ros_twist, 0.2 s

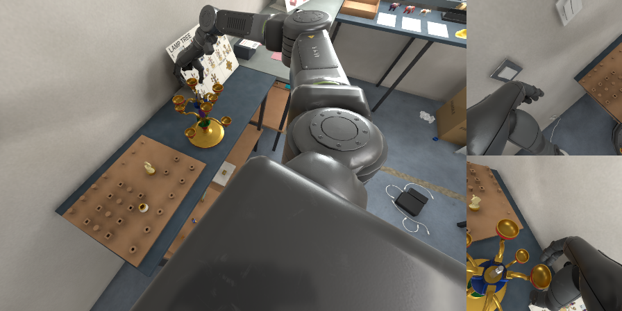R 532 -490 240, 2 -2 -100, 78 62 0, 52, tips 15 13 124, 24 80 125, 6 81 126, -10 39 65, -21 39 59. L 445 241 541, -26 0 -97, -97 0 26, 96, tips 15 12 123, 21 -106 124, 4 -106 125, -13 -107 122, -28 -104 102. Base. Head -55 57. Camera 33 -59 699, 31 -44 -84, -82 -58 0

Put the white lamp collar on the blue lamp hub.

right_twist: {linear: {x: 0.000, y: 0.003, z: 0.032}, angular: {x: 0.00, y: 0.00, z: 0.00}}
right_gripper: {position: 0.052}
right_thumb: {thumb_x: 0.000, thumb_y: 0.000, thumb_z: 0.000}
right_index: {index_x: 0.000, index_y: 0.000, index_z: 0.000}
right_middle: {middle_x: 0.000, middle_y: 0.000, middle_z: 0.000}
right_ring: {ring_x: 0.000, ring_y: 0.000, ring_z: 0.000}
right_little: {little_x: 0.000, little_y: 0.000, little_z: 0.000}
left_twist: {linear: {x: 0.000, y: 0.000, z: 0.000}, angular: {x: 0.00, y: 0.00, z: 0.00}}
left_gripper: {position: 0.096}
left_thumb: {thumb_x: 0.000, thumb_y: 0.000, thumb_z: 0.000}
left_index: {index_x: 0.000, index_y: 0.000, index_z: 0.000}
left_middle: {middle_x: 0.000, middle_y: 0.000, middle_z: 0.000}
left_ring: {ring_x: 0.000, ring_y: 0.000, ring_z: 0.000}
left_little: {little_x: 0.000, little_y: 0.000, little_z: 0.000}
cmd_vel: {linear: {x: 0.000, y: 0.000}, angular: {z: 0.00}}
head: {pan: 0.00, tilt: 0.00}
